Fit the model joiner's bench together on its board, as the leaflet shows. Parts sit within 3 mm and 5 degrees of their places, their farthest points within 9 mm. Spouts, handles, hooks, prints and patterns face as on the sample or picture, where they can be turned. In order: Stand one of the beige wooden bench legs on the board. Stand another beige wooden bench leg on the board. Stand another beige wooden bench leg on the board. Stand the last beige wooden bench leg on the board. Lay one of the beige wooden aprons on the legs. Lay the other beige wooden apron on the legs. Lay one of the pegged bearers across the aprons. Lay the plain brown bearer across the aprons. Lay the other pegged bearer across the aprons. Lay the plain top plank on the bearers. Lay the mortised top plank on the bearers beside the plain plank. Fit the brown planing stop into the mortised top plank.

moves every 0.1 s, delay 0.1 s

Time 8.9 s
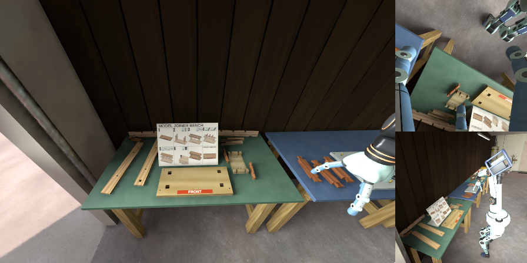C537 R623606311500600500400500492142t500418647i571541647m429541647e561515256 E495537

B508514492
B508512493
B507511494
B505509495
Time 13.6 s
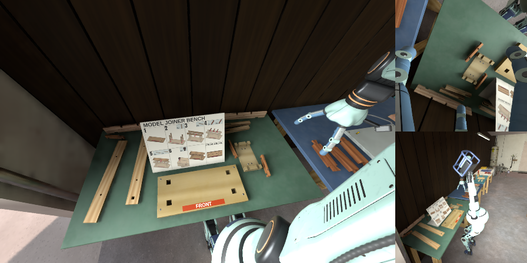C552 R615600325500600500402500483142t500418647i571541647m429541647e558509265 E490552

R490505515500495500500t500512500i490494500m510494500
R485508522499492500500t500511500i490494500m510494500
R482509528499491500500t500509499i491495499m509495499
R477511534499489500500t500506500i491495500m509495500
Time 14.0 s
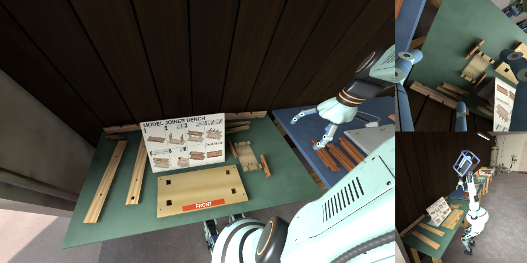C552 R610603332500600499403500474124t500430647i560535647m440535647e560511269 E490552

R473513539499487500500t500505500i490495500m509495500
R470515542499486501500t500505500i490494500m510494500
R469516542500486501500t500507500i490494500m510494500
R468516540500485501500t500508500i490494500m510494500
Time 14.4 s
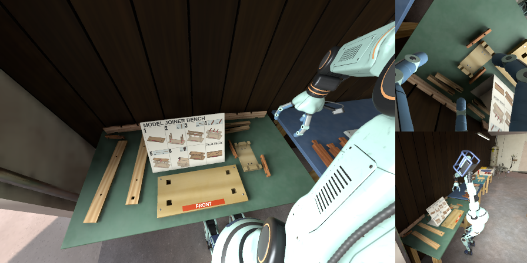C552 R599609349501600496410499456102t500437647i549529647m450529647e561515280 E490552

R465517538500485501500t500508500i490494500m510494500
R462518536499485501500t500508500i490494500m510494500
R460519534499485500500t500508500i490494500m510494500
R459520531500485501500t500509500i489494500m511494500
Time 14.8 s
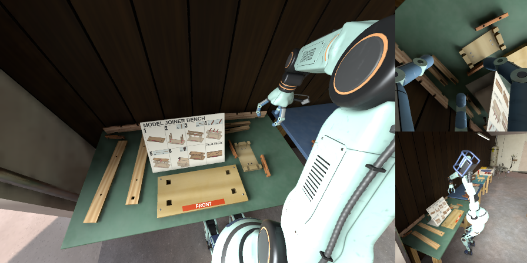C552 R585615364501600495421497439081t500446647i539523647m460523647e559520290 E490552

R458520528500486501500t500510500i489494500m511494500
R457521526499486501500t500512500i495497500m505497500
R456522525499485501500t500512500i496498500m505498500
R455522523499485501500t500512500i498499500m502499500
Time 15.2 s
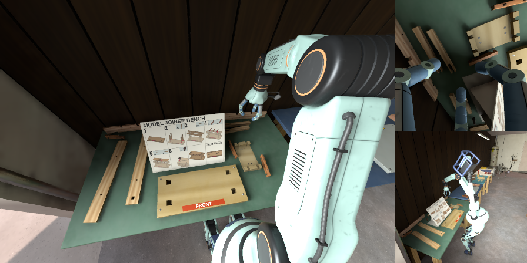C552 R567624377502600493436496423056t500457647i528516647m472516647e554528301 E490552

R454522521500486502500t500503499i493496498m507496498
R454522518500486502500t500511496i483490493m517490493
R453522517499485501500t500504499i496497499m504497499
R453522514499485501500t500512497i490494496m510494496
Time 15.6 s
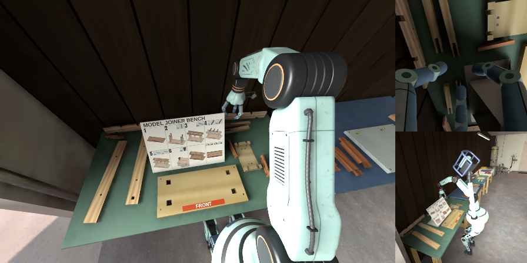C552 R544635387502600492458493410032t500470645i518510644m482510644e544541313 E490552

R452523511499486502500t500498502i510506503m490506503
R451524507499486502500m491505503
R451523501499485502500i510506503
R452523494499485502500
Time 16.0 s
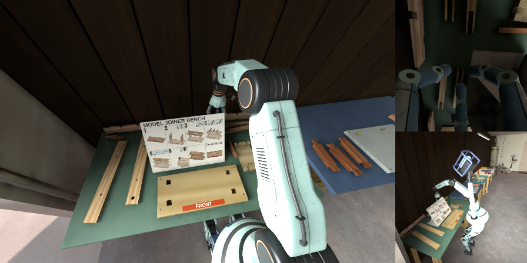C552 R523645391502599489479490403039t500471646i523513645m477513646e535550318 E490552

R453522487499486502500
R457520483499487502500
R462518482499488502500
R469516484500490501500
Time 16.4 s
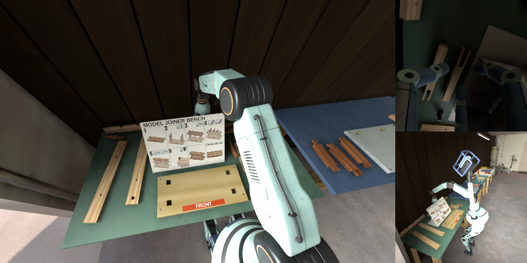C552 R503655385502599488500488401044t500470646i526515646m474515647e525554318 E490552

R475516486500492501500
R484516491499495501500
R493516495499497501500
R498510499
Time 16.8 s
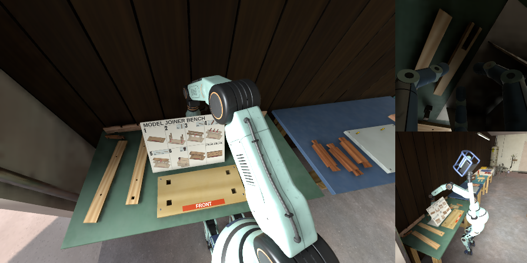C552 R494662380503599487511487401044t500470646i526515646m474515647e521557318 E490552

hold
hold
R502507501
R503515502501501500500
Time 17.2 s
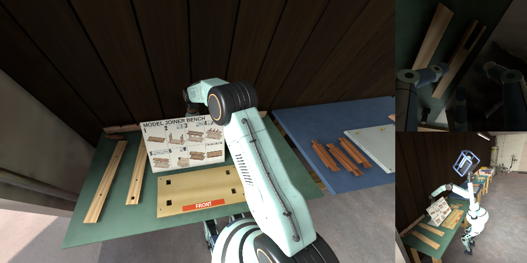C552 R494663380502599487512487401044t500470646i526515646m474515647e521557318 E490552

R503519502
R502518501
R501515500
R500511499
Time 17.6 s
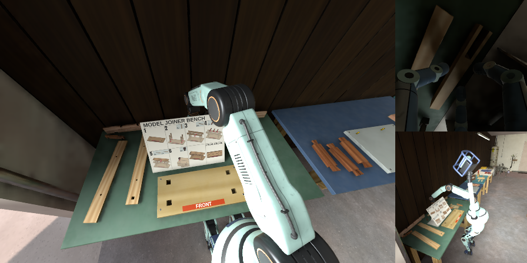C552 R495672381502599488511488401044t500470646i526515646m474515647e520562320 E490552

hold
hold
R500500500
Rt500505500i497498500m505497500
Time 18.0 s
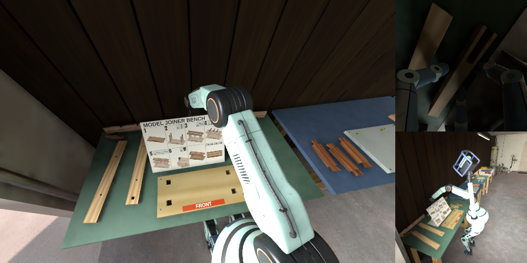C552 R495673381502599488511488401044t500470646i526515646m474515647e520562321 E490552

hold
Ri496498500
Rt500505500i496498500m505497499
Rt500504500m505497500
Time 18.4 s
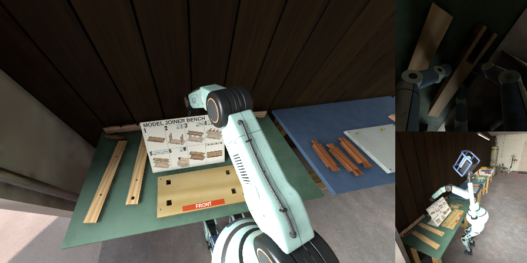C552 R495674381502599488511488401035t500475646i523513646m478512647e520562321 E490552

Rt500505500i497498500
Rt500499500i496498500m500499500
Rm499500499
Ri496497500
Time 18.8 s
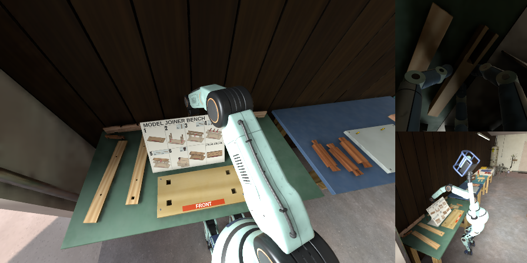C552 R495673381502599488511488401031t500476647i520512647m481512647e520562321 E490552

Ri496497500
Ri496497500
Ri495497500
Ri495496499
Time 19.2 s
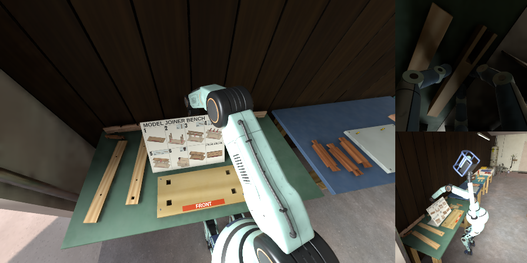C552 R495673381502599488511488401029t500475647i516510647m480512646e520562321 E490552

Ri494496499
Ri494496499
Ri497497499
Rt500512495i487491492m512493494
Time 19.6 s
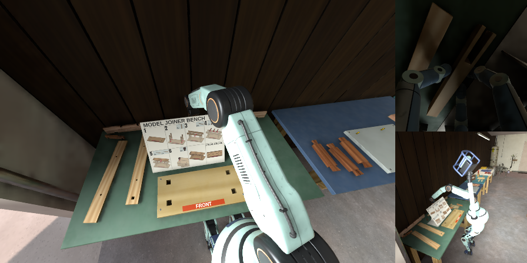C552 R495673381502599488511488401027t500474647i513509648m480512646e520562321 E490552

Rt500523489i476484481m525486485
Rt500530484i468479472m532482477
Rt500529484i474479475m523485483
Rt500530483i481480481m520485484
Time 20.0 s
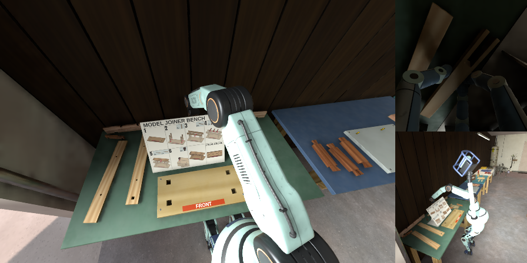C552 R495674381502599488511488401013t500476646i503508642m492508641e520562321 E490552

Rt500528485i478481479
hold
hold
R500491500
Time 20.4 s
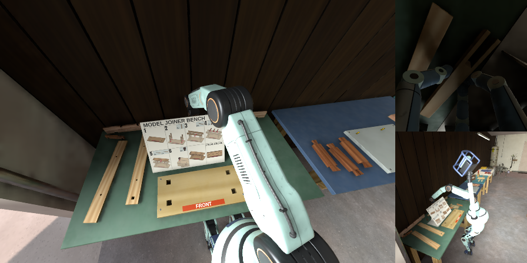C552 R495674381502599488511488401013t500477646i502508642m492508641e520562321 E490552

R500481499
R500471499
R500466499
R500460500
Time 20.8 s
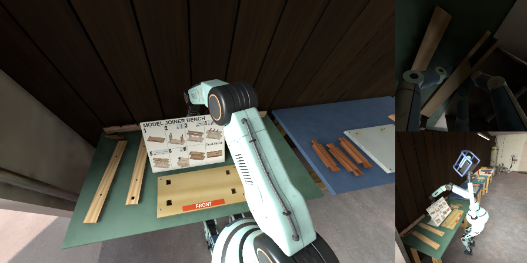C552 R495664380502599488511488401013t500477646i502509642m492508641e521558319 E490552

R500459500500501501500
R498466501499502503500
R497476501498503505500
R495482501497506508500
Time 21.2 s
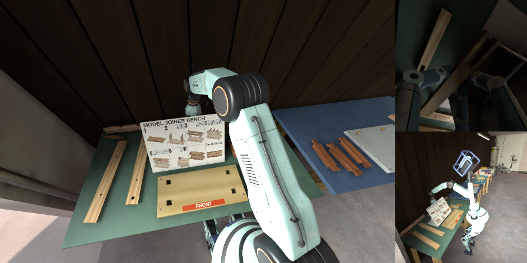C552 R494649381499599488509488401013t500477646i502509642m492508641e523550315 E490552

R494481502497509511500
R491479502496512511500
R489476501494514511500
R486475502494515511500
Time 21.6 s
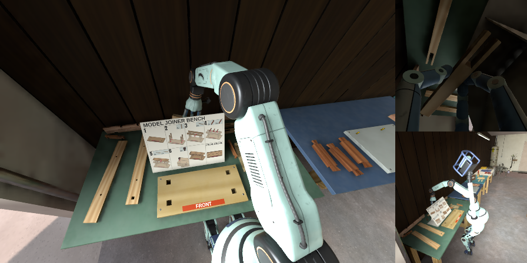C552 R490638381479596484494482402013t500477646i502509642m492508641e527546314 E490552

R484473503493515510500
R484473502492515509500
R483473502492515509500
R481472502492516508500
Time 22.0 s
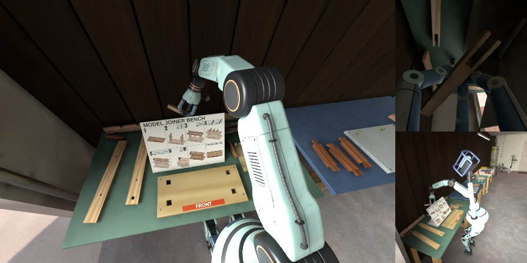C552 R482626382462590481475470408013t500477646i502509642m492508641e529545314 E490552

R480472502491516507500
R480472503490515507500
R480472503489515507500
R480471502489515507500
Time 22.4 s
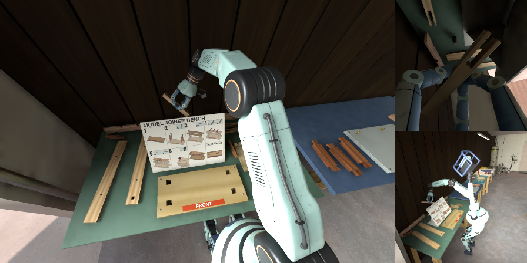C552 R473614383448583479458454422013t500477646i502509642m492508641e529546314 E490552

R480471500489514506500
R480470497488514506500
R480470496487514506500
R482469492487513506500
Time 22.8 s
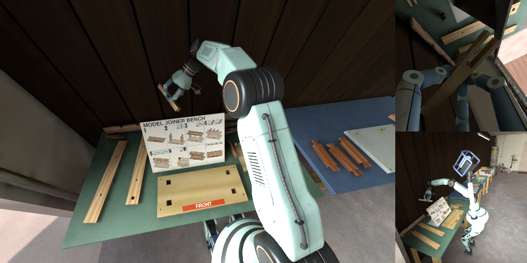C552 R464600382437574477448438442013t500477646i502509642m492508641e528546314 E490552

R484471488487513505500
R486472483486513505500
R489474478486512505500
R493477472485512504500
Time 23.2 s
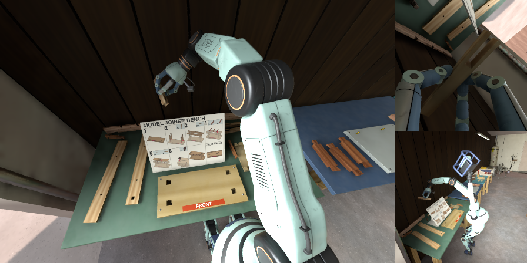C552 R457588375427564476444424466013t500477646i502509642m492508641e529538307 E490552

R497481468485511504500
R502487465485511504500
R505491464484510504500
R508495463484510503500
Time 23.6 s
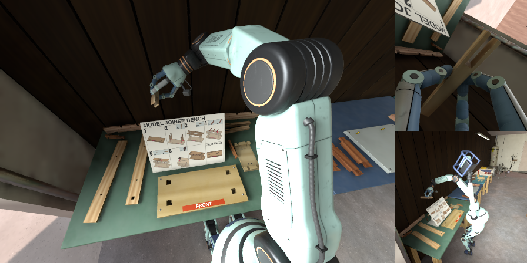C552 R457581361419554476446416495013t500477646i502509642m492508641e534525295 E490552

R509498462484509503500
R510501462483509503500
R510505463483508503500
R509509464483507503500
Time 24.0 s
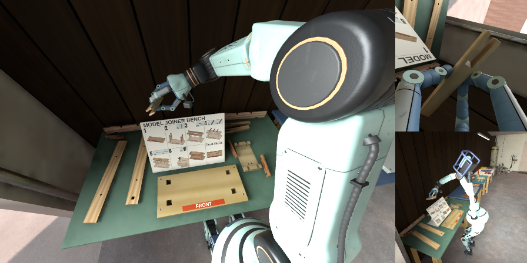C552 R460581344413544476451416523013t500477646i502509642m492508641e538517283 E490552

R508512464482507503500
R508517465482507503500
R507521467482507502500
R505524471482506502500
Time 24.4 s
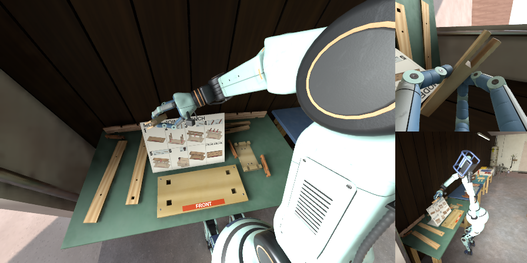C552 R463588329409533477460424550013t500477646i502509642m492508641e541514277 E490552

R504528473482505503500
R503532477482505503500
R502534480482505502500
R501536482482504502500
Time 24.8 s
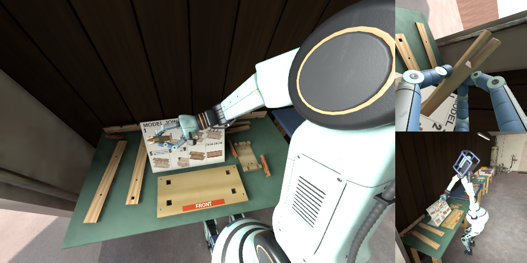C552 R465599319406523477467437570013t500477646i502509642m492508641e540516281 E490552

R500537484482503502500
R499537486481503502500
R499537487481503502500
R500537487482503502500
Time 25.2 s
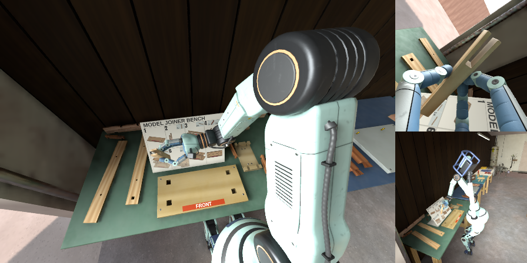C552 R464615312404513477474458587013t500477646i502509642m492508641e536524294 E490552

R500537486482502502500
R500535487483501502500
R500532490485501502500
R500528493488501501500
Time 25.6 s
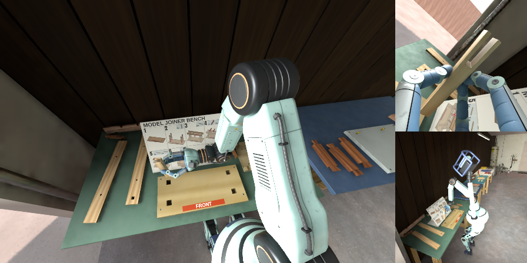C552 R464630306403503478477482596013t500477646i502509642m492508641e530539309 E490552

R500523496493501500500
R500520498497500500500
R500516499
R500509500
